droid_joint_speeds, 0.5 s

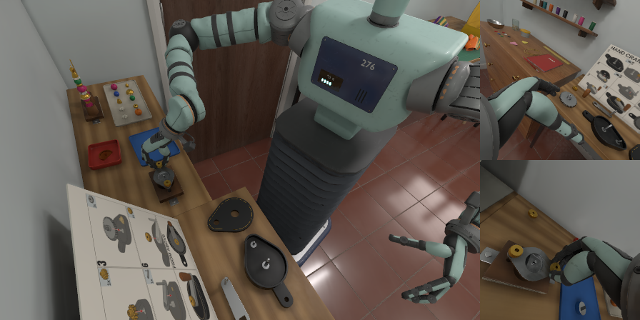R joints 59 61 -65 109 70 -104 132, 512 -263 60, 0 2 -100, 82 -58 -1, 11, tips 12 27 104, 20 50 106, 5 50 105. L joints -52 83 20 144 1 -32 173, 339 323 154, 54 -71 -45, -72 -67 19, 81, tips 13 10 103, 18 -89 104, 3 -89 105. Torso joints 273. Base. Camera 682 184 601, -50 -42 -76, -71 70 8

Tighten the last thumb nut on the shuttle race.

[0.04, -0.08, -0.01, -0.07, 0.18, -0.26, 0.34, 0.83, -0.004, -0.027, 0.008, 0.003, 0.016, 0.004, 0.001, 0.009, 0.002, 0.00, -0.01, 0.00, 0.00, -0.01, 0.00, 0.00, 0.00, 0.000, 0.000, 0.000, 0.000, 0.000, 0.000, 0.000, 0.000, 0.000, 0.001, 0.000, 0.000, 0.000]
